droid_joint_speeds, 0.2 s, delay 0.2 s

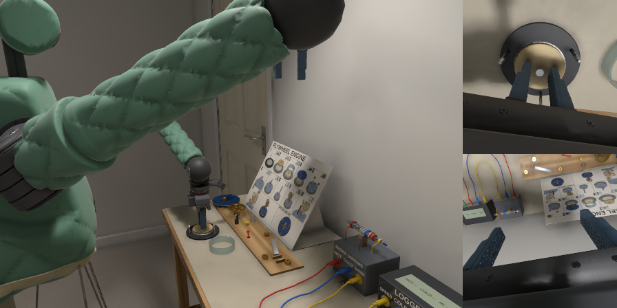R joints 122 34 -96 96 -63 98 -117, 735 -85 560, 0 0 -100, 0 100 0, 110. L joints 91 50 -117 131 72 -70 76, 533 180 35, -1 0 -100, -14 -99 0, 26. Torso joints 690. Base. Camera 178 -965 615, 37 89 -26, 92 -40 -5

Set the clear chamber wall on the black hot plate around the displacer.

[0.00, 0.00, 0.00, 0.00, 0.00, 0.00, 0.00, 0.00, 0.12, 0.01, 0.11, 0.08, 0.18, -0.11, 0.00, 0.77, 0.000, 0.000, 0.000, 0.00]
